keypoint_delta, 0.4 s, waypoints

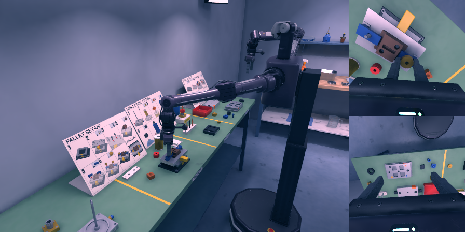R 610 387 1840, 0 100 0, -52 0 -85, 110. L -39 660 1050, 0 100 0, -3 0 -100, 29. Base. Camera 766, -1 39 92, 100 2 0

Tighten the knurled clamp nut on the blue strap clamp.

R500500500499499501499499501 L500500500470500525530500471 B500500500
